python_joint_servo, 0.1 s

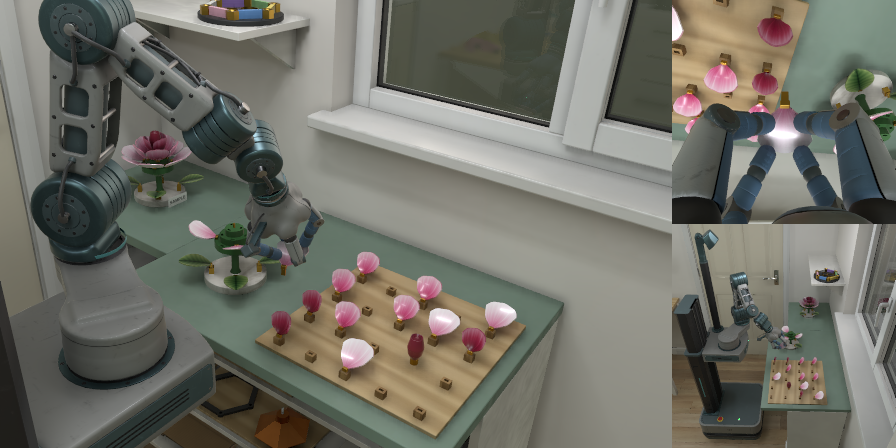R joints -64 123 2 136 -33 29 -99, 423 -14 183, 48 13 -87, 42 83 36, 34, tips 0 -26 157, 27 0 157, 0 28 158, -26 0 158. Torso joints 578. Base. Camera -369 -664 771, 73 51 -47, 59 -81 4
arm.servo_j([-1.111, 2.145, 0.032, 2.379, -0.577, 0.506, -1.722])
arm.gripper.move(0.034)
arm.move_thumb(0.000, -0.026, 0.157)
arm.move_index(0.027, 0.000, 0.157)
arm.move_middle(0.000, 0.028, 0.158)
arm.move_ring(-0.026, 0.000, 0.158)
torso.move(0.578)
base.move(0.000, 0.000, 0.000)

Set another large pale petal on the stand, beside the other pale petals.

arm.servo_j([-1.130, 2.091, 0.034, 2.354, -0.606, 0.538, -1.739])
arm.gripper.move(0.020)
arm.move_thumb(0.000, -0.001, 0.144)
arm.move_index(-0.008, 0.000, 0.136)
arm.move_middle(0.000, -0.008, 0.136)
arm.move_ring(0.009, 0.000, 0.137)
